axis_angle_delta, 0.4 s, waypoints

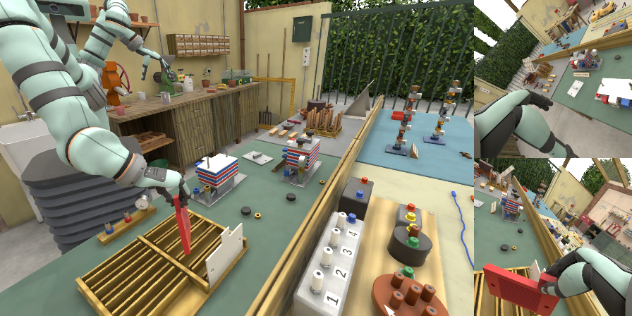R 180 -584 236, 17 18 -97, 91 -41 9, 6, tips 12 30 106, 22 48 107, 4 50 108. L 283 -48 452, -1 2 -100, -100 -3 1, 81, tips 13 10 103, 18 -89 104, 3 -90 105. Base. Camera 106 -1010 537, 43 79 -44, 87 -49 -3

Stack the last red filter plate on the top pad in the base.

right position: 8.1 9.5 0.3; rotation: -0.59 0.24 0.77 28.3; gripper: 0.1; thumb: 0.3 3.0 -1.4; index: -0.4 -1.4 -0.5; middle: 0.0 -1.2 -0.5
left position: 0.0 0.1 0.0; rotation: -0.89 0.39 -0.23 0.1
base: 0.0 0.0 0.0
